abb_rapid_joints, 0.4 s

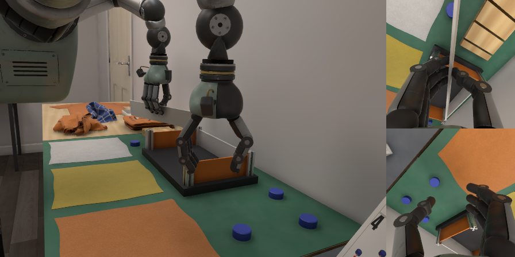R joints 145 76 -140 142 -83 9 6, 334 -350 145, 1 0 -100, -82 58 -1, 59, tips 0 -39 145, 23 38 147, 0 38 147, -23 38 147. L joints 121 37 -116 129 -69 14 24, 411 155 154, 1 0 -100, 91 41 0, 0, tips 0 9 144, 23 -7 146, 0 -7 147, -23 -7 146. Torso joints 656. Base. Camera 65 -795 330, 44 87 -23, 90 -44 4
T_ROB_R: MoveAbsJ [145.0,76.3,-139.8,142.0,-83.4,9.3,6.2], vmax, fine, tool0;
T_ROB_R: g_MoveTo 58.9;
T_ROB_R: Set_thumb [0.0,-38.8,145.2];
T_ROB_R: Set_index [23.0,37.7,146.8];
T_ROB_R: Set_middle [0.0,37.7,146.6];
T_ROB_R: Set_ring [-23.0,37.7,146.8];
T_ROB_L: MoveAbsJ [120.6,36.7,-115.7,129.5,-69.3,14.0,24.0], vmax, fine, tool0;
T_ROB_L: g_MoveTo 0.0;
T_ROB_L: Set_thumb [0.0,8.6,143.6];
T_ROB_L: Set_index [23.0,-7.2,145.9];
T_ROB_L: Set_middle [0.0,-7.0,146.7];
T_ROB_L: Set_ring [-23.0,-7.1,146.3];
Set_torso [655.9];
Set_base [0.0,0.0,0.0];

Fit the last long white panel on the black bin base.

T_ROB_R: MoveAbsJ [145.0,76.4,-139.9,142.0,-83.4,9.3,6.2], vmax, fine, tool0;
T_ROB_R: g_MoveTo 59.0;
T_ROB_R: Set_index [23.0,38.0,146.8];
T_ROB_R: Set_middle [0.0,37.4,147.3];
T_ROB_R: Set_ring [-23.0,38.0,146.8];
T_ROB_L: MoveAbsJ [120.1,28.5,-113.5,129.7,-66.8,14.5,18.3], vmax, fine, tool0;
T_ROB_L: Set_thumb [0.0,-19.4,126.6];
T_ROB_L: Set_index [23.0,7.9,138.1];
T_ROB_L: Set_middle [0.0,12.0,137.6];
T_ROB_L: Set_ring [-23.0,9.8,138.3];
Set_base [-0.1,0.0,0.0];
